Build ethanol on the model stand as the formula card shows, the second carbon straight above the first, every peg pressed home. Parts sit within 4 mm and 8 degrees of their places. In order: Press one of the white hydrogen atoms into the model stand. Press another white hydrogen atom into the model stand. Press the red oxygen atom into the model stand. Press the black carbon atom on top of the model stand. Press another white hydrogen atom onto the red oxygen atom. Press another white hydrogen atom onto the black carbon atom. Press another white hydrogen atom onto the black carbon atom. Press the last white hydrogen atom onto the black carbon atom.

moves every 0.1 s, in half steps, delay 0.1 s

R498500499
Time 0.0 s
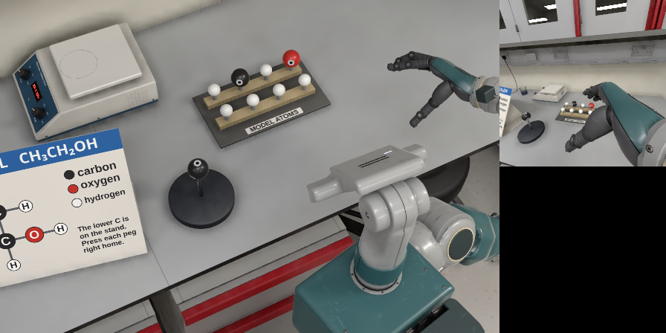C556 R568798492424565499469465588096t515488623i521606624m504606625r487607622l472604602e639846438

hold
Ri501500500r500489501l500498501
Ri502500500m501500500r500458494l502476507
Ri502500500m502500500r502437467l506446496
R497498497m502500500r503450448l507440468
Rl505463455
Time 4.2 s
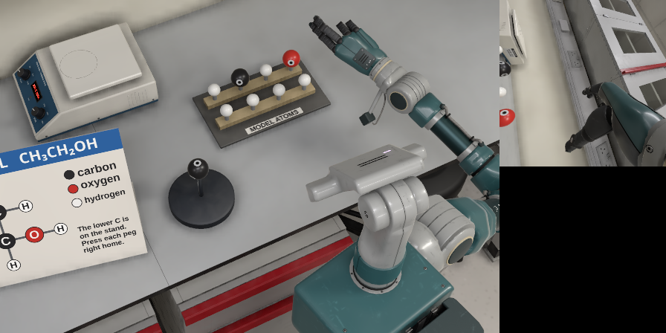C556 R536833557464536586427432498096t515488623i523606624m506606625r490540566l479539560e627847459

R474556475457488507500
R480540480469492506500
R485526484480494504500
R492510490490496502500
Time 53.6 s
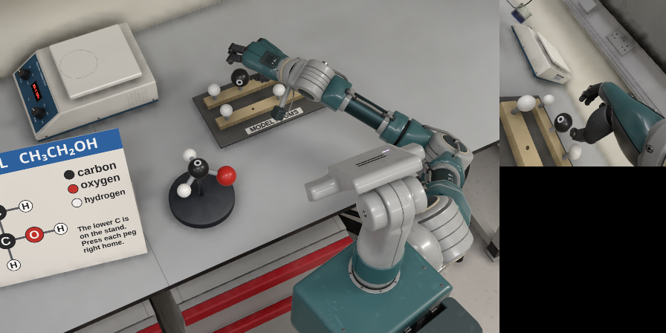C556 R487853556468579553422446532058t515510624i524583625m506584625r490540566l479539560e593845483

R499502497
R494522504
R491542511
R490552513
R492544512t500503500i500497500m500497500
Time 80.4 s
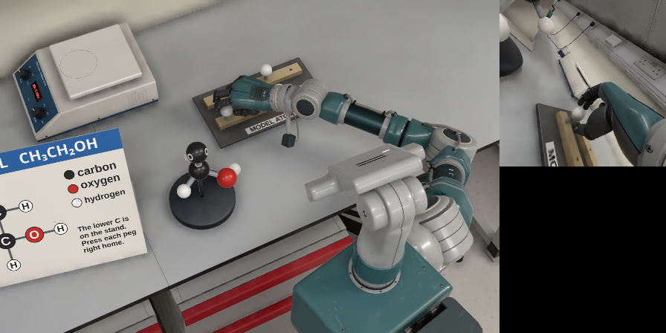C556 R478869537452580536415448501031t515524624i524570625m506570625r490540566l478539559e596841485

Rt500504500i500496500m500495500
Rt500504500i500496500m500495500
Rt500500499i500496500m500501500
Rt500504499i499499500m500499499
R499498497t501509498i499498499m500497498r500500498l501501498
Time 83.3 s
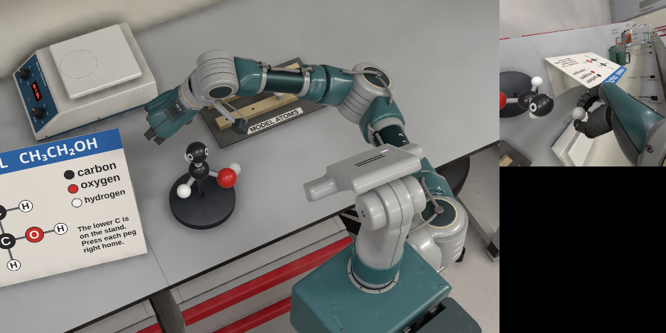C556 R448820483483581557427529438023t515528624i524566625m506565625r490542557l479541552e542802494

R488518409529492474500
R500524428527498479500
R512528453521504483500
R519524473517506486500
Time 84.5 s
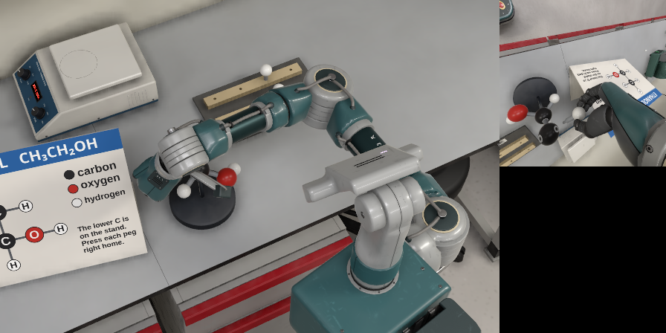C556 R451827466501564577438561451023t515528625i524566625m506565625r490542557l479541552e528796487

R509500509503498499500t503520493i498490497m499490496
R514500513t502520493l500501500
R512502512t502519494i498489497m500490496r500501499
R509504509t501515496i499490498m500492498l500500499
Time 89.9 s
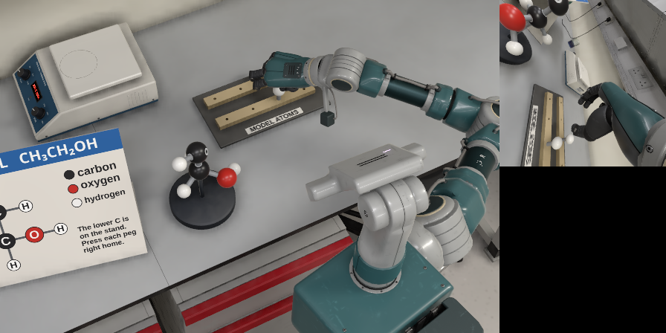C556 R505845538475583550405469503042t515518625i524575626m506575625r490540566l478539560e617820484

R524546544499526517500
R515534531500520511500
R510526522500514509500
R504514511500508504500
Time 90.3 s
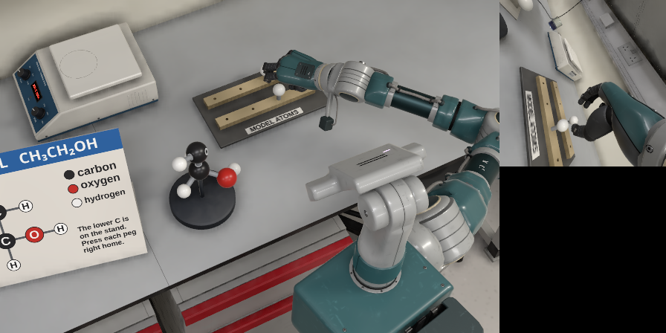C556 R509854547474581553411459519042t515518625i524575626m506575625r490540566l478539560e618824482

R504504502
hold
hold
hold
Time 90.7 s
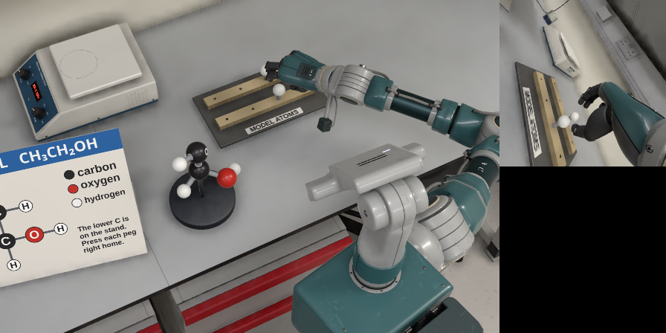C556 R510855548475581553412458521042t515518625i524575626m506575625r490540566l478539560e618825482

R498522505
R496544514
R494556517
R496546514t500504500i500496500m500497500
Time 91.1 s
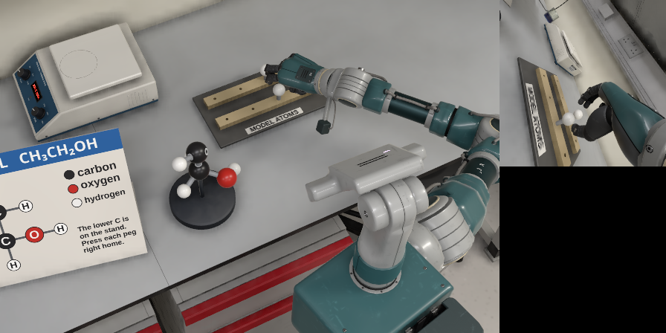C556 R509862551475581553412458521042t515518625i524575626m506575625r490540566l478539560e616828482

R497534507t500506500i500494500m500495500
R498522504t500506500i500494500m500495500
R498512499t500505500i500494500m500495500
Rt499505500i500494500m500495500
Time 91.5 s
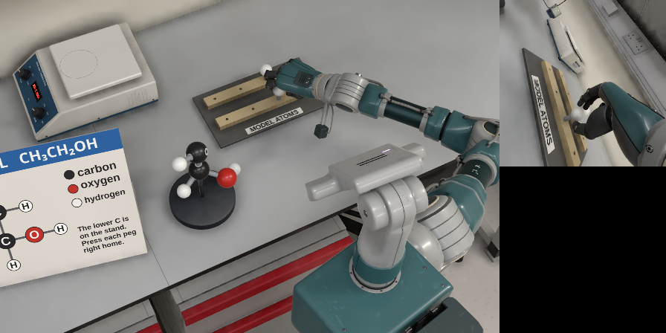C556 R509868552475581553411458521030t516524625i524568626m506570625r490540566l478539560e615830482

Rt499505500i500494500m500495500
R499498497t500506500i500493500m500495500
Rt500500499i500499499m500495500
Rt501504499i499496499m500499500
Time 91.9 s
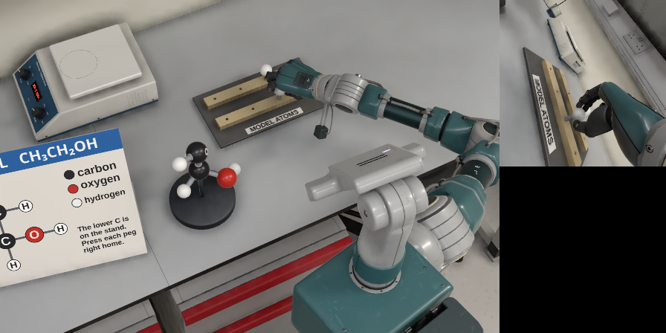C556 R509868552475581553412458521023t514526625i524564626m506564626r490540566l478539560e614831482

Rt501509498i499495499m500498499r500500499l501500499
R500498496t501514497i499493498m500497498r500500497l501500497
R500490496t501511497i499493498e503490503
R500482496r500500497l501500497e505486504
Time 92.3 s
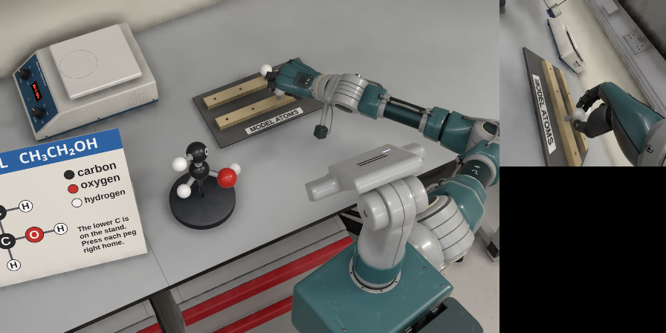C556 R509868552475581553411458521022t514527625i524564626m507564625r491540563l479539557e615830482

R499468497r500500497l501500497e504482506
R499458497e504480506
R499446497r499500497l500500498e506476507
R500446496l500500498e506476507
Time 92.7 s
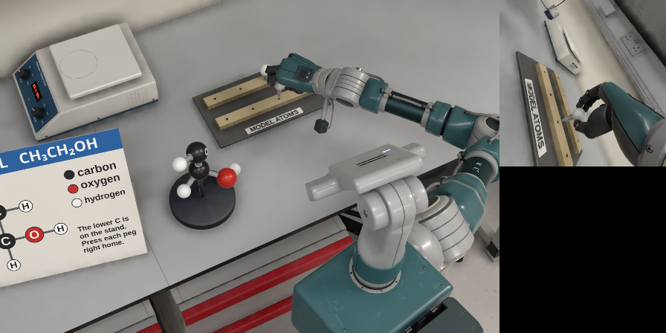C556 R509860552475581553412458521022t514527624i524564626m507564625r491540560l479539554e615826483

R500462496r500501497e505484504
Rr500501498l500501498e502494501
hold
hold
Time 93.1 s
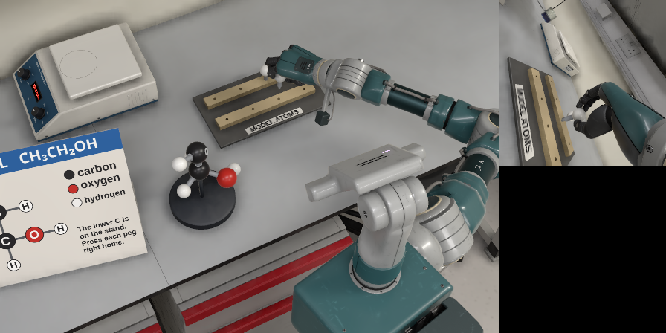C556 R509856552475581553412458521022t514527624i524564626m507564625r490541557l479540552e616825483

Rr500501499l500501499
R500484491505496504500
R498462479513488510500t501509498m500497499r500502500l500501500
R496444465521480516500i499494498m500498499
R494436451529474519500t501508498
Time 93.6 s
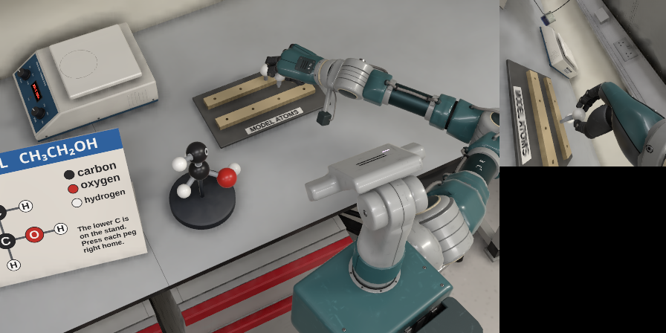C556 R508851551468576556413454514022t514527624i524564626m507564625r490542557l478541552e619822482

R489434436531470523500r499500501l500500501
R485438421534466526500
R480446408536464527500t501509498m499497499
R476456397536462527500t502510498
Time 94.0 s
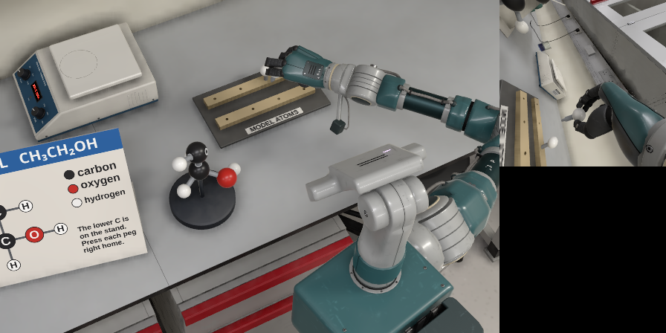C556 R506838538445556562422440484022t514527624i524564626m507564625r490543558l478541553e626818478

R475466390534462526500r500500499l501500499
R472476387534460526500
R471484388534460526500
R469490389533460528500
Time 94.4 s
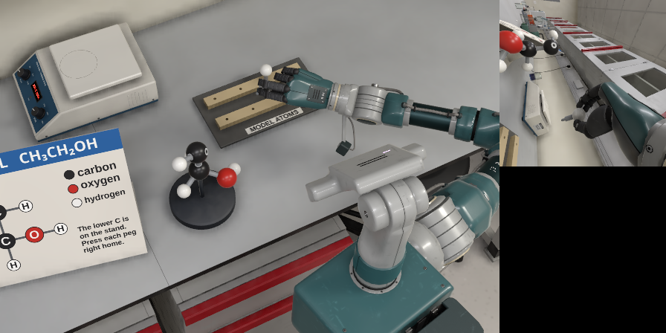C556 R500830517421529555442435451022t515527624i524564626m506564625r490542557l478541552e628818477

R470496392533460528500
R470502396534460526500
R471506408534458526500
R470508421532458526500
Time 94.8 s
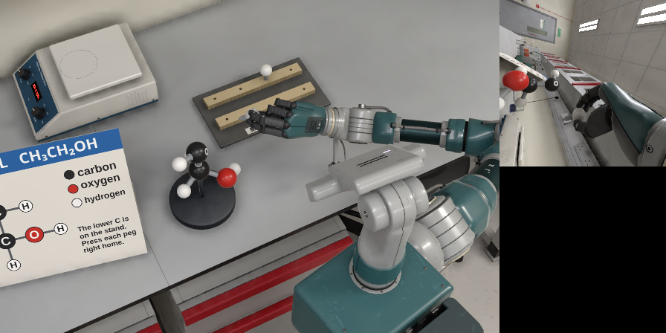C556 R493828496406502535470442424022t515527624i524564626m506564625r490542557l479541552e622826478

R473510438529460524500t500509498
R477510453524466520500
R482508468521470516500
R487506481518476515500
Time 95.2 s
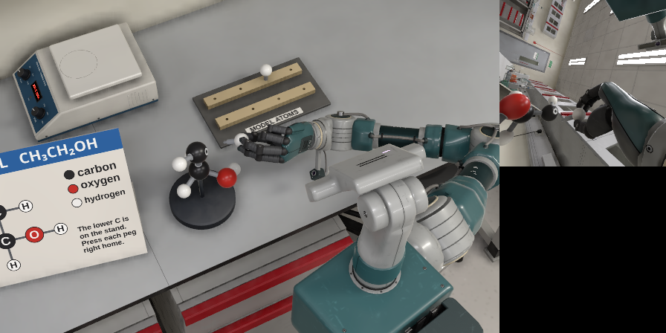C556 R488829483402483509500455411022t514527624i524564626m506564625r490542557l479541552e612833482

R490504489513480510500
R494502495509484509500
R495500498508488506500
R496500498506490505500
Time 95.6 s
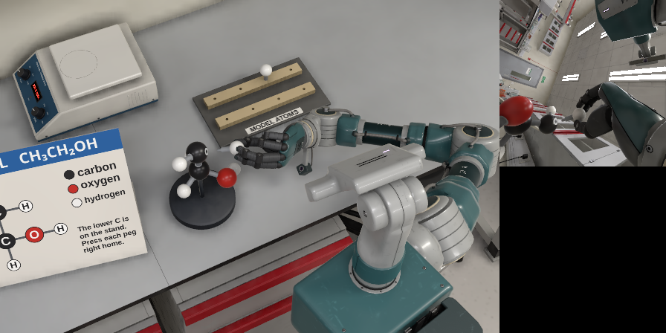C556 R487830481403475493516464408022t514527624i524564626m506564625r490542557l478541552e606836484

R496500498
R498498499502498501500
hold
hold
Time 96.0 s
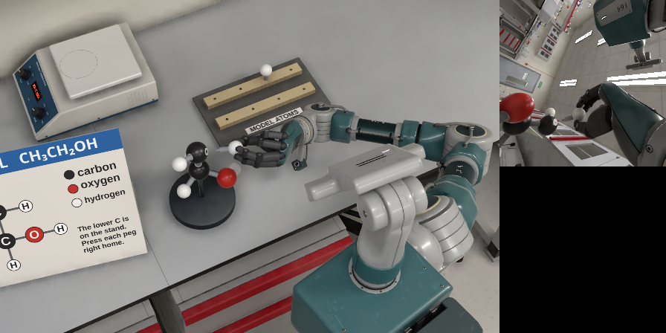C556 R486830481404474490519466408022t514527624i524564626m506564625r490542557l479541552e604836484

hold
R489502495501500503500t502511498i499492498m501497499l500500501
R479504493502502505500t503517496i498489497m500494498r500500501e480508504
R476506494t503522494i498487497m500492497r500501500l501500500
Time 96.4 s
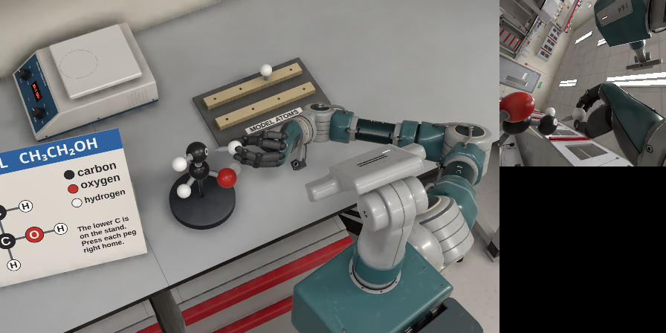C556 R485830481404472490520467408021t514527624i524564626m506564625r490542557l478541552e602837485

R484504497i498487496l500500499
R487502499m500492497r500500499
R489502500r500500499
R487504499r500500499
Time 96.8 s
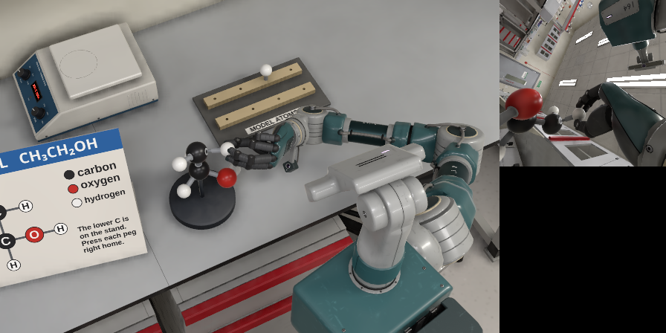C556 R482831481405472490519467407020t514528625i525563626m506564625r490543557l478541551e600838485

R490504498
R493502497
hold
hold
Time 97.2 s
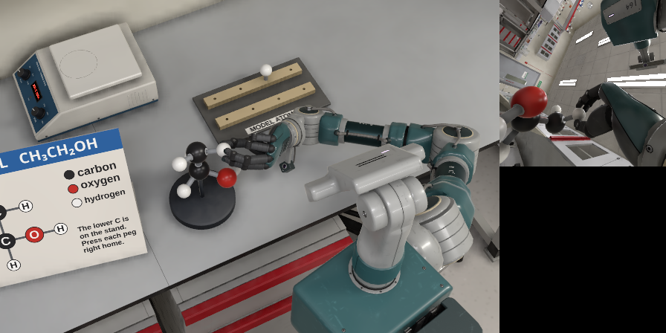C556 R480832481405472490519467407020t514528625i525563626m506564625r490543556l478541551e598839485

hold
R496500498t505530489i496483494m499488495
R492502499t505533487i496481493m499486494
R480506500t505534487i496480493m499486494
R473508501t505534486
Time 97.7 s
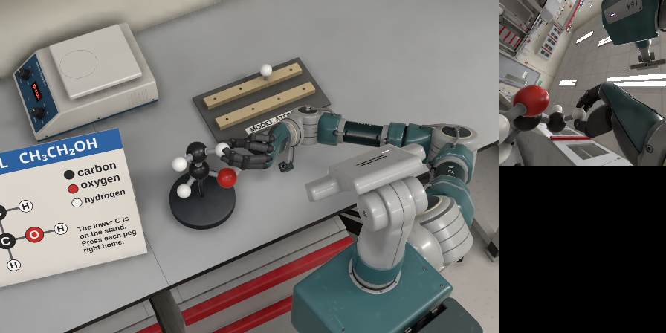C556 R479832481405472490520467407020t514529624i524563626m506563625r490543556l478541551e597839486

R476506500i497480492
Rt506532487i497479492m500484493
hold
hold
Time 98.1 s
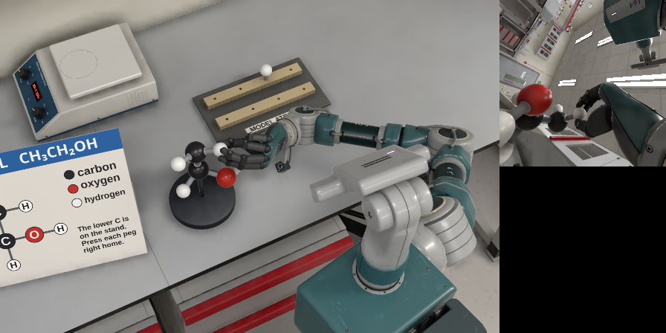C556 R478832481405471490520467408019t513530624i524564626m505564625r490543556l478541551e595840486

R494504499
R503502497
R509498495
R509494495
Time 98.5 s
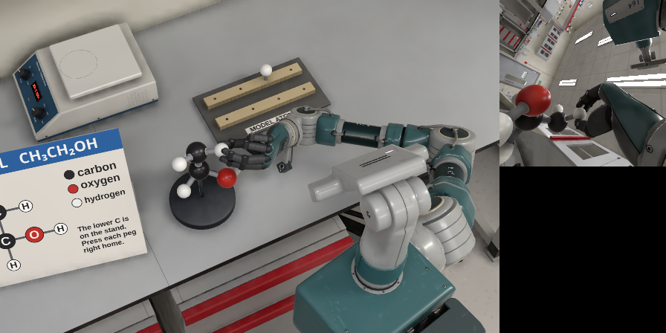C556 R479832481405472490519467408019t514529624i524564626m505564625r490543556l478541551e597839486

R509494495
Rt506529489i496480493m500487495l500501499
Rt505525491i497483494m500489496
Rt505529489i497481493m500488495
Rt505532487i496480492m500487494l501500500
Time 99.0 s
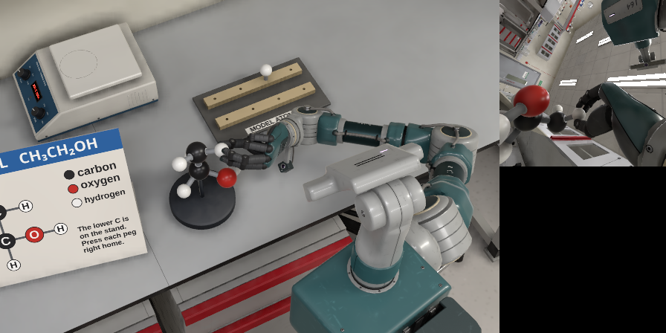C556 R479832481404472490519467407019t515528625i525563626m506563625r490543556l478542550e598839485

Rt502517495i497490497m500494497
Rt499500500i499500500m499500500l499500500
Rt500499500i500501500m499501500l499500500
Rt500499500i500502500m500502500
Rt500499499i500502499m500503500l501500500
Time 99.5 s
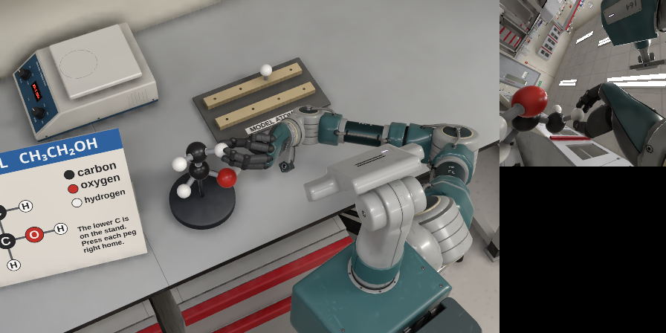C556 R480832481405472490519467407024t515526625i524565626m506564625r490543556l477542551e598839485

Rt500498500i500503500m500504500
Rt500495499i500507499m500507500r500498503l501500501
Rt500497500i500506500m500505500r500497504l501498503
Ri499503500r500498506l501498506
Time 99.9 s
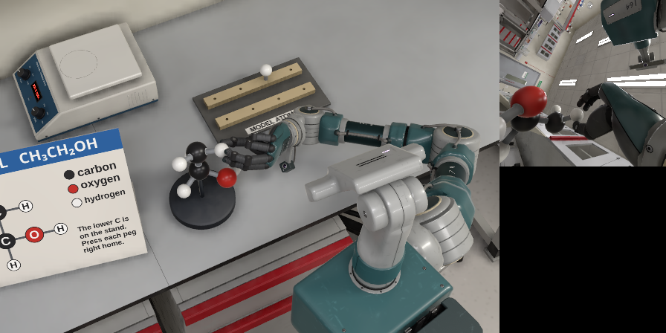C556 R480832481405472490519467407034t515522624i524571625m506570625r490541559l478541552e598839485

Rt500501500l501497505
R511500496t500496500i500504500m501505500l501499505
R526500496t500496500r500500502
R544500504498504499500r500500502
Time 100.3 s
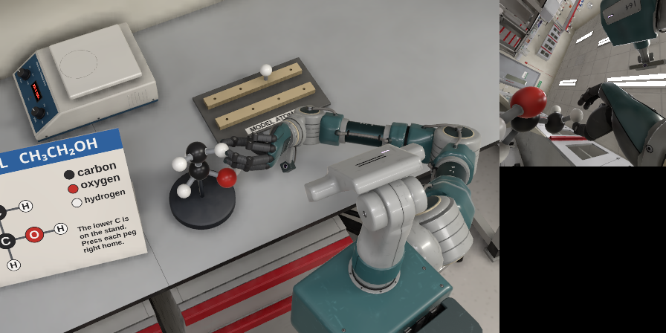C556 R482832481405472490519467408040t515519624i524575626m506574625r490540563l479539558e600838485

R555498518494510495500r500500502l500500501
R560498538489522491500r500500502l500500501
R561494554485532484500
R556494565482540481500
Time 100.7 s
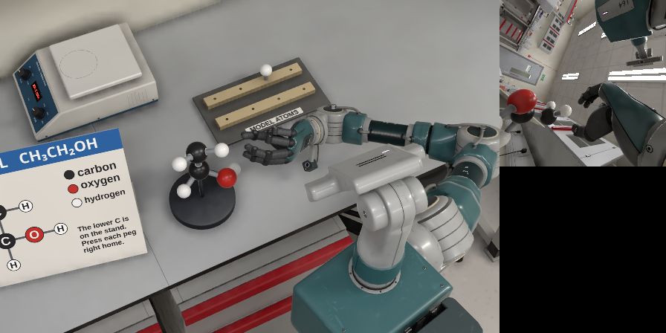C556 R494832489403478505504460408043t515518624i524576626m507576625r490540566l479539559e614832481

R549492570479544479500
R538494572477546479500
R527496571476546476500
R515498568474546475500
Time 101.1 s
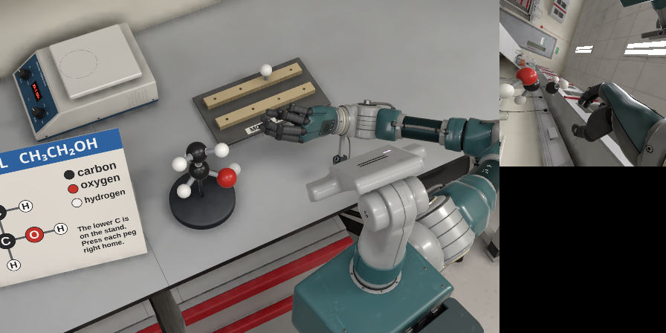C556 R503831506407496537470448420043t515518624i524576626m507576625r490540566l479539560e627822477

R506500569474546475500
R500504568472544474500e512474497
R493510569469544475500
R490514570469540477500
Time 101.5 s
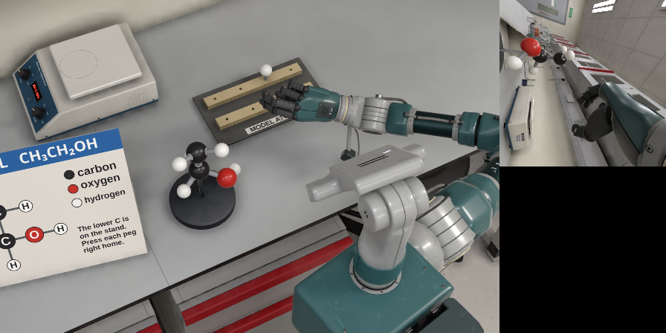C556 R504833521424521562439443445043t515518624i524576626m507576625r490540566l479539560e629817476

R487516567468536479500
R487518567467532481500
R488524569464530482500
R492530580459530484500
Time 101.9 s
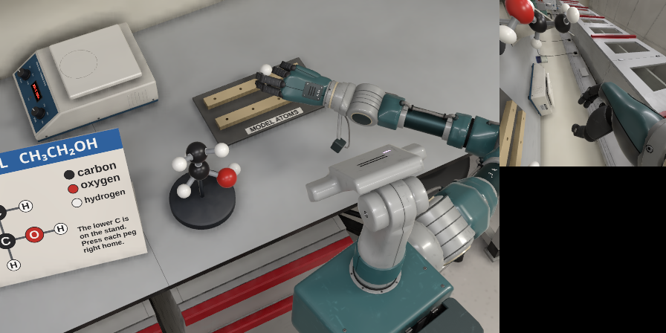C556 R502839535444546569422443474043t515518624i524576626m507576625r490540566l479539560e623830475

R495538590455528488500
R498542591455524493500
R501542586458520496500
R504538574463516499500
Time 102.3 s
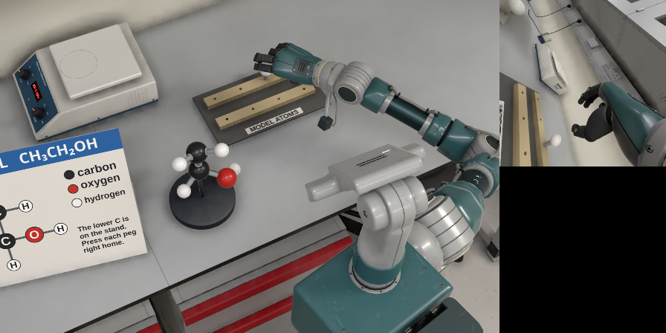C556 R502848553458569559416445504043t515518624i524576626m507576625r490540566l479539560e612838480

R506532560471510502500
R507526547479506502500
R507520534486504502500
R504512521490504502500
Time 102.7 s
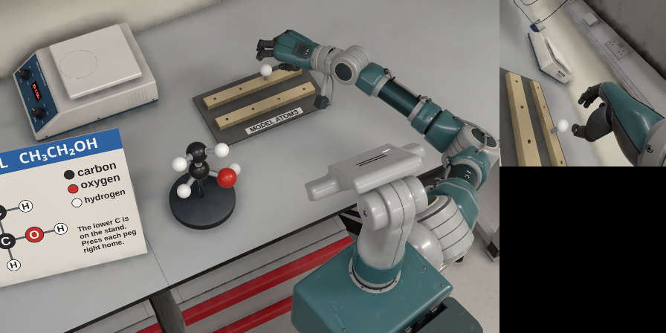C556 R504854563460578548417447518043t515518624i524576626m507576625r490540566l479539560e605838483

hold
R500498500
hold
hold
R494524504
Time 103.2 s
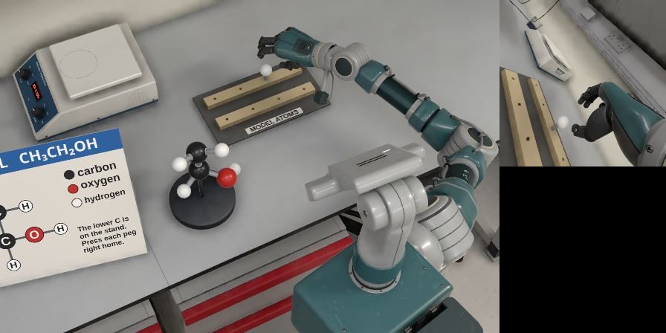C556 R504855565460579547418446520043t515518624i524576626m507576625r490540566l479539560e604838483

R487546509
R484558510
R487548509t500503500i500496500m500498500
R493536506t500505500i500494500m500496500
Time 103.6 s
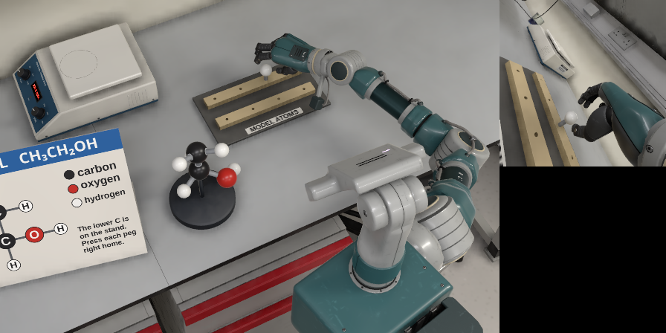C556 R502865567460579547418447520042t515518624i524575626m507575625r490540566l479539560e599842483

R495524502t500505500i500494500m500496500
R496510498t500505500i500494500m500496501
R499504497t500504500i500494500m500496500
Rt500504500i500494500m500495500
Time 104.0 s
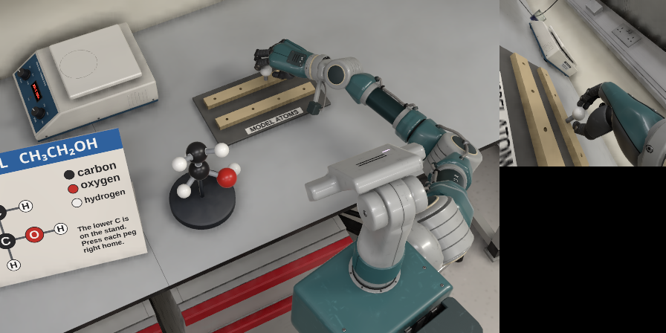C556 R501869568460579547418446519029t515524625i524567626m507570626r490540566l479539560e597844482

Rt500505500i500494500m500494500
Rt501500500i499499500m500495500
Ri499499499m500495500
Rt501505499i499495499m500499499
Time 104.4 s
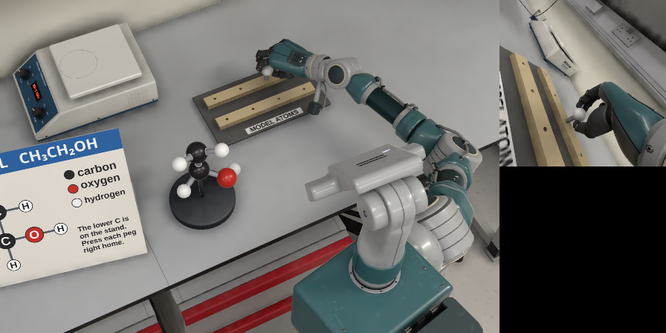C556 R501869568460579547418446519025t515525625i524565626m507564626r490540566l479539560e597844482

R499496497t500511498i499493499m500498499r500500498l500500498
R499490497t500512498r500500497l501500497
R499480497i499493498m499497499r500500497
R500466496r500500497l501501497
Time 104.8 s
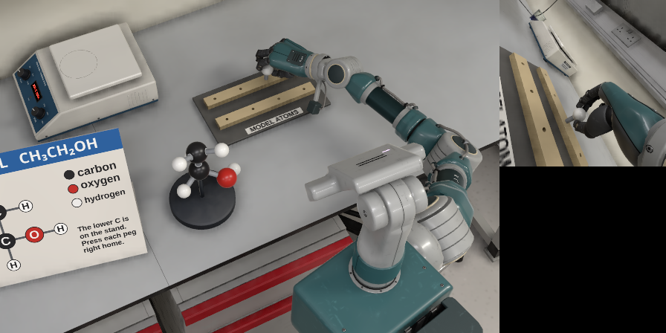C556 R501867568460579547418447520023t514527625i524564626m506565625r490540563l479539557e598843483

R500456496r500500497
R498448495r500500497l500500498
R498446495t502511497r500500497l500500498
R500462496m500496498l500500498
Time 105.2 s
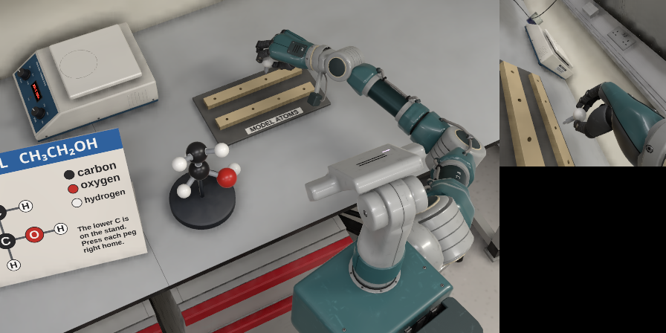C556 R501858568460579547418446520023t514527625i524564626m506565625r490540560l479540554e599840484

R500484496i499493498r500501497l500501498
Rl500501498
hold
Rt501512497i499492498r500501499l500501499
R496482489494498499500t501511497i499493498m500497499
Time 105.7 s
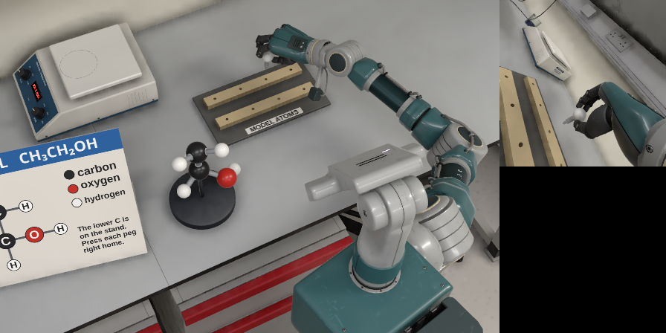C556 R501856568460579547418446520022t514527624i524564626m506564625r490541557l478541552e599839485

R488458479481496498500
R475434467471492496500t501510498r499502499
R460426451461490494500
R446424440456488491500t501509498m500498499
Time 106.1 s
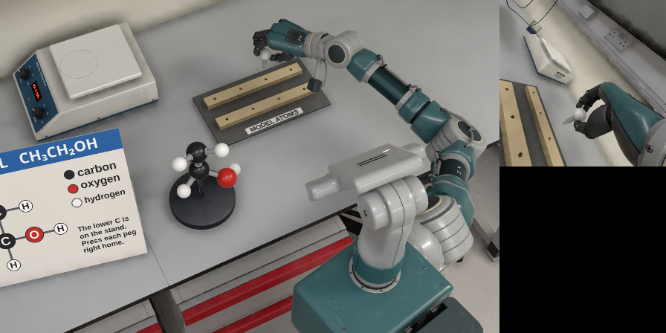C556 R498848563460585534416451524022t514526624i524563626m506564625r490543556l478542551e596834489

R431430429452488489500i499494498
R423440423452488489500r500500501
R417450417450490489500
R417460412453490488500t502509498
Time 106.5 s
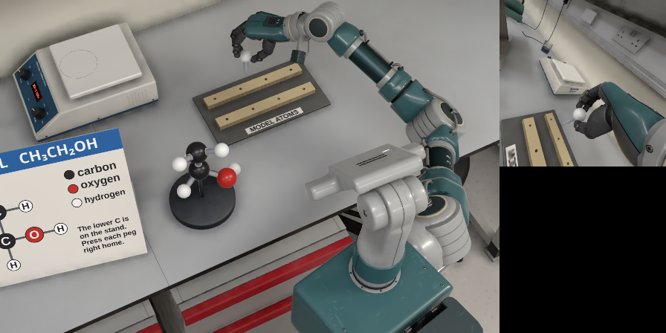C556 R484835549465594502411466531023t514526624i524563626m506565625r490543556l478542551e582826495

R416468409454488486500
R418476408455488484500e413470507
R422480406455488484500e415470503
R433484411459490484500
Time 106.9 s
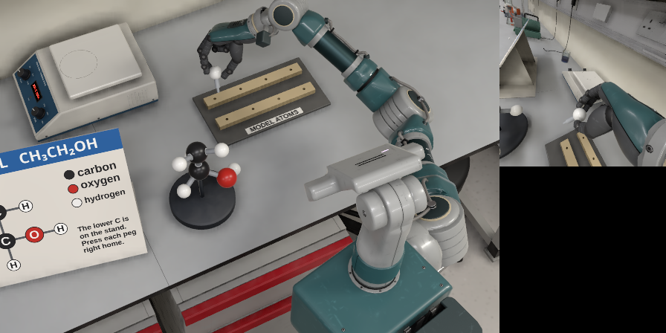C556 R468829530476592469406486532023t514526624i524564626m506565625r490543557l478542551e565821497

R446490416463490485500
R459492426469492486500
R470496436473492488500
R480496447479494488500
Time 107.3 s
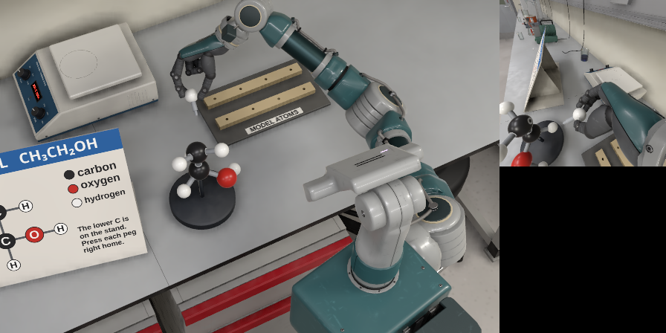C556 R458827513488583446404504527023t514526624i524564626m506565625r490543557l478542551e553819495

R487500457483494490500
R491498465487496494500
R494498473489496495500
R497498481
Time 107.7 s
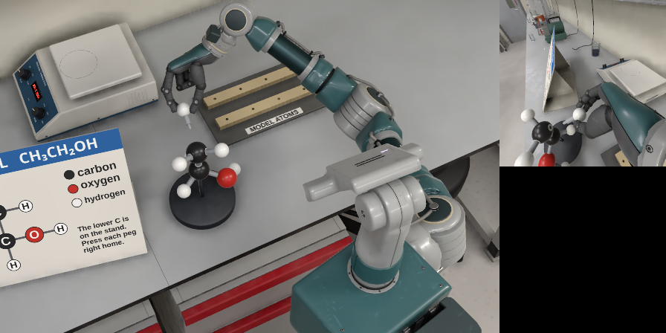C556 R456827505495577437403512523023t514526624i524564626m506565625r490543557l478542551e549819494

R499498488
hold
hold
hold
